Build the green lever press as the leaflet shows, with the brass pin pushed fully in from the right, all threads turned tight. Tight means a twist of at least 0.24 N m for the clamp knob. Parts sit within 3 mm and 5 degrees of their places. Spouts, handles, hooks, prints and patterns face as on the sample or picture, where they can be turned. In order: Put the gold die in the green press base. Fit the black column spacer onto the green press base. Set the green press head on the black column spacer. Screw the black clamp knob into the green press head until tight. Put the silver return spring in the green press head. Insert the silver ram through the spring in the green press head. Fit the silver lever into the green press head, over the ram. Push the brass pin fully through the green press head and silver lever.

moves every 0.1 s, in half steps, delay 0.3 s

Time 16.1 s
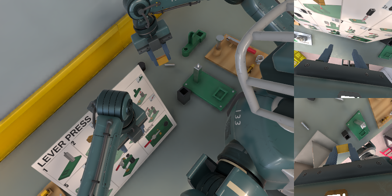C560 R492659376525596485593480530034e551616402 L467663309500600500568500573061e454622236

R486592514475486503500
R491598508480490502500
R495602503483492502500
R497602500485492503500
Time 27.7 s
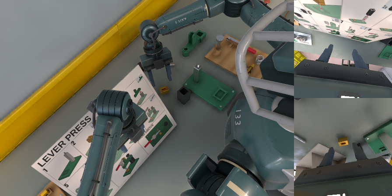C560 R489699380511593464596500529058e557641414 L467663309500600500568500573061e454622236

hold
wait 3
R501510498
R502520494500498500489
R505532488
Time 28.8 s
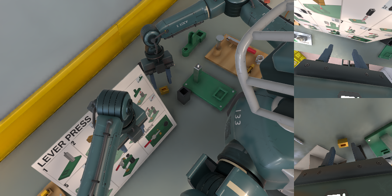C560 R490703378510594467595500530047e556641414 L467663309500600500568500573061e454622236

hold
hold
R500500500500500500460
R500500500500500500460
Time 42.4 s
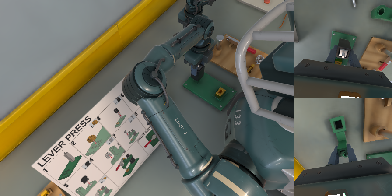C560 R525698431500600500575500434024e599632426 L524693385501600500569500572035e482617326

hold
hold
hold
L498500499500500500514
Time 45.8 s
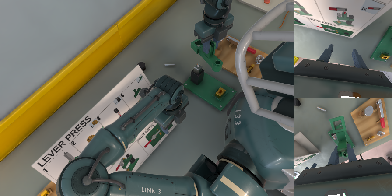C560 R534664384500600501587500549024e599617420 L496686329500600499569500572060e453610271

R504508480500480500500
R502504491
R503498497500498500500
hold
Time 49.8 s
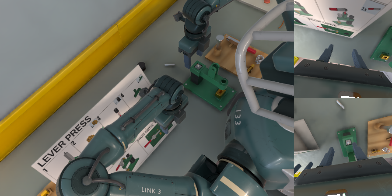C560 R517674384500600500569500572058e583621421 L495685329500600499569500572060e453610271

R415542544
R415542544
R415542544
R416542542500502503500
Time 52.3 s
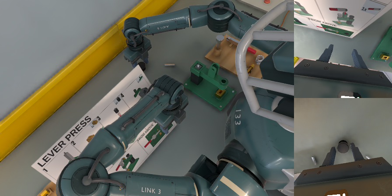C560 R468707409500600500572500570047e543645404 L495685329500600499569500572060e453610271

R500498500500500500460
R500500500500500500460
R500500500500500500464
hold
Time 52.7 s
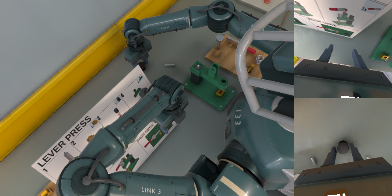C560 R468707409500600500572500570039e543646404 L495685329500600499569500572060e453610271

hold
R500490500
R500474500500498500500
R501450498
R504430495500494500500
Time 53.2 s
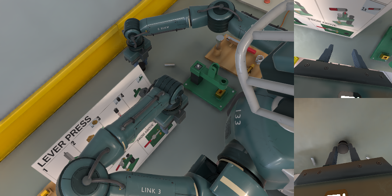C560 R468707409500600500572500570034e543646404 L495685329500600499569500572060e453610271

R510414490500486500500e512446502
R517410486500478500500e517442504
R522420479500472500500e524456509
R526436475500468500500
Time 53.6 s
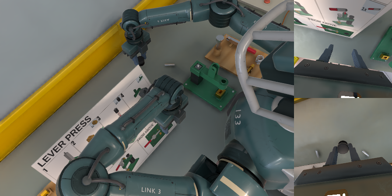C560 R469695408499600500569500573034e544640404 L495686329500600499569500572060e453610271

R526448475500466500500
R526452475498466499500
R526456475498466499500
R525460476500468500500
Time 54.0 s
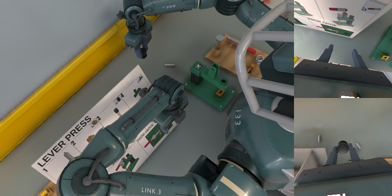C560 R474678403499600500551500586034e549630406 L495685329500600499569500572060e453610271

R520468482500476500500
R513480487500486500500
R505492494500494500500
hold
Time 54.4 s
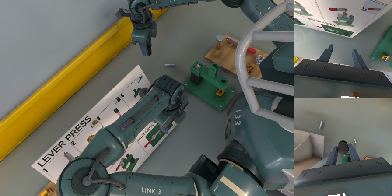C560 R480669397499600500528500596034e553625408 L495685329500600499569500572060e453610271

hold
hold
R500500500
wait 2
B497498500
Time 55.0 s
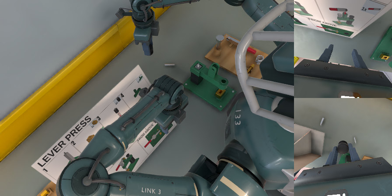C560 R481667396500600500524500597034e554624408 L495685329500600499569500572060e453610271

B488493500
B476485500
B465478500
B457472500
B452469500
B452469500
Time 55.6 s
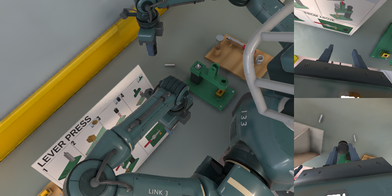C560 R486668395500600500524500597034e560624407 L501686328501600499569500572060e459610269

B455472500
B461476500
B470481500
B482488500
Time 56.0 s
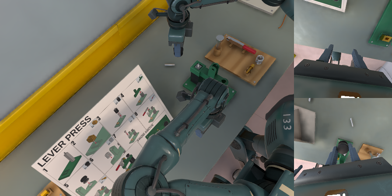C560 R511667391500600500524500597034e584624403 L525685323500600499569500572060e483610265

hold
hold
hold
hold
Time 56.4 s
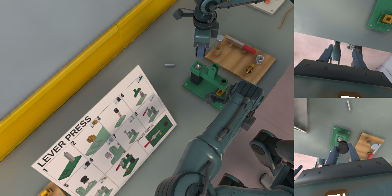C560 R527667387499600500524500597034e600624399 L542685320500600499569500572060e499610262

hold
hold
hold
R498504496
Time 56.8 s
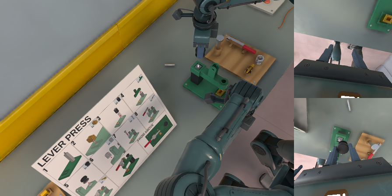C560 R526667388500600500524500597034e600624399 L541685320500600499569500572060e498610262

R495510491
R492522488
R492530488498498499500
R495526491
R498518496
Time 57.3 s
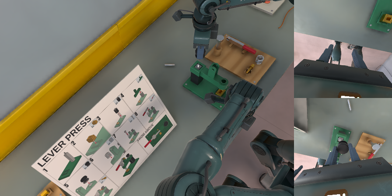C560 R526668387500600500524500597034e600624399 L541685320500600499569500572060e499610262

R500508497
R500502500
hold
hold
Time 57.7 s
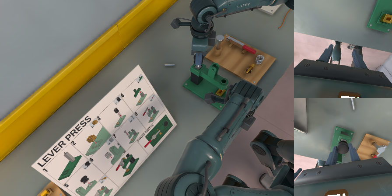C560 R525674385500600499523501597034e598627399 L541685320500600499569500572060e499610262

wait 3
R502508501501502498500
R503516500503502497500
R503520500
R500520500
R500518500
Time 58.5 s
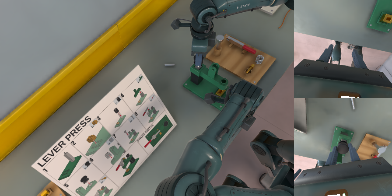C560 R525675385501600500524500597034e598627399 L541685320500600499569500572060e499610262

R500516500
hold
hold
hold
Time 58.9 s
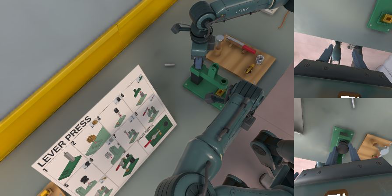C560 R525679385502600500524499597034e598629399 L541685320500600499569500572060e499610262

R500506500501532498500
R500506500501566498500
R502506501501588498500
R502506501503602497500e501486496
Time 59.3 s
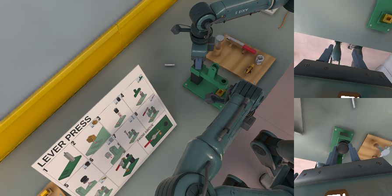C560 R525679385501600500528499596034e598629400 L541685320500600499569500572060e499610262

R502504501503608497500
R502504501505608497500
R502504501504608495500
R503504503504610495500
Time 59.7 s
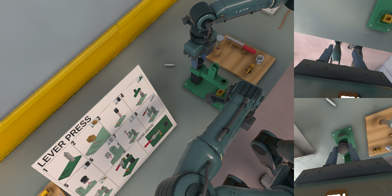C560 R525679385501600499583500556034e598627399 L541685320500600499569500572060e499610262

R503504503502608494500e496484489
R503504503502608494500
R504504501502610494500
R504504501501608496500
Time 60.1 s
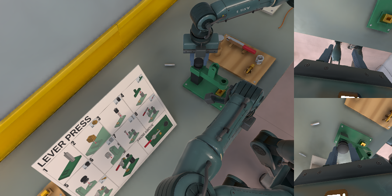C560 R525680385500600500598500478034e599625399 L541686320500600499569500572060e499610262

R504504501501608496500e497482487
R504504501501610496500
R506504499501610496500
R506504499501608496500
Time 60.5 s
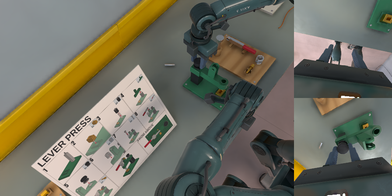C560 R524680385500600501550501413034e598621397 L541685320500600499569500572060e499610262

R506504499501608496500e499480486
R507504498500608497500
R505504497501608496500
R505504497501608496500
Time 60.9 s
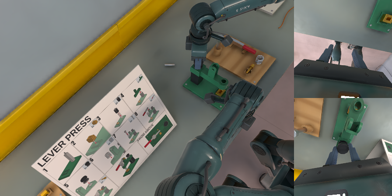C560 R524680385500600501470501405034e598618394 L541685320500600499569500572060e499610262

R505504497501606496500
R505504497501608496500e495478478
R504504495501608496500
R504504495501610496500e495492488
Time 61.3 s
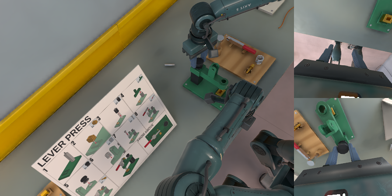C560 R525680385500600500410500457034e598613392 L541685320500600499569500572060e499610262

R504504495502608494500e494500495
R504504495501606496500e493504499
R503504497501594496500
R501504496498576496510
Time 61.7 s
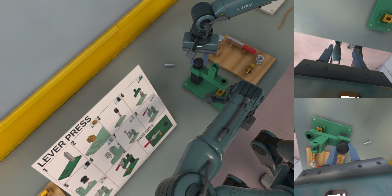C560 R525680385500600501407500537034e598609389 L541685320500600499569500572060e499610262

R501504496498546496508
R501504498500516497500
hold
R500498500500496500500
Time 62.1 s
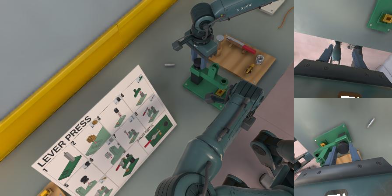C560 R525680385501600501448500585041e597609387 L541685320500600499569500572060e499610262

R498498499499470502500
R500500500497440500500
R502500501498418499500
R500500500497406500500
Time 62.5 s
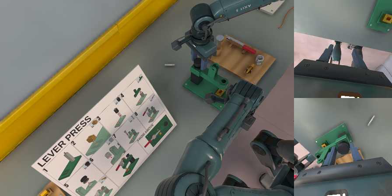C560 R525680385502600501447500585042e597608387 L541685320500600499569500572060e499610262

R500500500497402500500
R500500500499400502500
R500500500499400502500
R500500500497400500500
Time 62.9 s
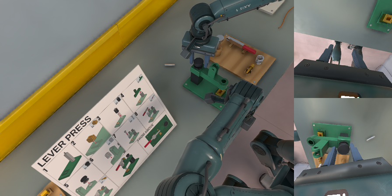C560 R525680385502600500407502536042e597612390 L541685320500600499569500572060e499610262

R500500500497400500500
R500500500499400502500
R500500500499400502500e502510507
R500500500497400500500
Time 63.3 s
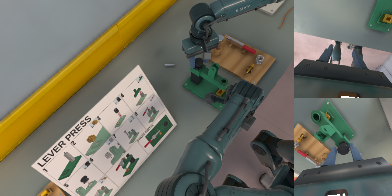C560 R525680385502600500408502460042e598616394 L541685320500600499569500572060e499610262

R500500500497400500500
R500500500499400502500
R500500500499400502500
R500500500497400500500
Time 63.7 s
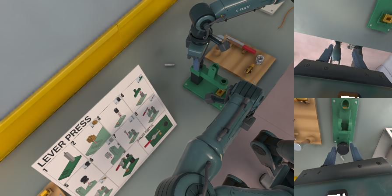C560 R525680385502600500461501408042e598619395 L541685320500600499569500572060e499610262

R500500500497400500500
R499500502499400502500e497508503
R500500500499400502500
R500500500497400500500
